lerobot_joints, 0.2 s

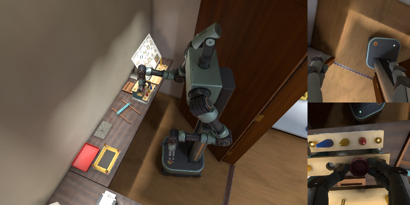R joints 7 8 95 9 -102 -69, 456 -281 119, 1 1 -100, 35 94 1, 34, tips 0 -26 145, 12 25 147, -12 26 146. L joints -43 8 126 1 -83 97, 187 282 73, 0 9 -100, 3 -100 -9, 126, tips 0 75 145, 12 -74 147, -12 -74 147. Torso joints 929. Base. Camera 292 873 1513, 3 -59 -81, -100 -7 1
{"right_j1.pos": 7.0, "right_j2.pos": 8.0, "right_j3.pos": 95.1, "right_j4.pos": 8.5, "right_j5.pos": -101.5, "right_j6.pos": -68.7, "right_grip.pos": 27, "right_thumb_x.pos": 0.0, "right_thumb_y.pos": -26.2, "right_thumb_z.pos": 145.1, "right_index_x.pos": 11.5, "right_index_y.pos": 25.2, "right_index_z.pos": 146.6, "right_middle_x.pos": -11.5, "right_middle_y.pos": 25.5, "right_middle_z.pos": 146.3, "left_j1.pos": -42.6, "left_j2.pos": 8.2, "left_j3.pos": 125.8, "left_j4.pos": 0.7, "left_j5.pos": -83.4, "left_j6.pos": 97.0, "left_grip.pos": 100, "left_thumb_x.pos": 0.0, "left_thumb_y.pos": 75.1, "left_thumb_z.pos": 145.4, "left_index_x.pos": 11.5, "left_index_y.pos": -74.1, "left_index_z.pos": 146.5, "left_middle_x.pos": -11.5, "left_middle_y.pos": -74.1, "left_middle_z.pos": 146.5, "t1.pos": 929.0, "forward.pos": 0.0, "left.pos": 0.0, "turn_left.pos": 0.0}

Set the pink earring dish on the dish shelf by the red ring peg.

{"right_j1.pos": 7.0, "right_j2.pos": 8.0, "right_j3.pos": 95.1, "right_j4.pos": 8.5, "right_j5.pos": -101.5, "right_j6.pos": -68.7, "right_grip.pos": 30, "right_thumb_x.pos": 0.0, "right_thumb_y.pos": -28.1, "right_thumb_z.pos": 145.2, "right_index_x.pos": 11.5, "right_index_y.pos": 27.8, "right_index_z.pos": 146.7, "right_middle_x.pos": -11.5, "right_middle_y.pos": 28.1, "right_middle_z.pos": 146.3, "left_j1.pos": -42.6, "left_j2.pos": 8.2, "left_j3.pos": 125.8, "left_j4.pos": 0.8, "left_j5.pos": -83.4, "left_j6.pos": 97.0, "left_grip.pos": 100, "left_thumb_x.pos": 0.0, "left_thumb_y.pos": 75.2, "left_thumb_z.pos": 145.4, "left_index_x.pos": 11.5, "left_index_y.pos": -74.1, "left_index_z.pos": 146.5, "left_middle_x.pos": -11.5, "left_middle_y.pos": -74.1, "left_middle_z.pos": 146.5, "t1.pos": 929.0, "forward.pos": 0.0, "left.pos": -0.1, "turn_left.pos": 0.0}
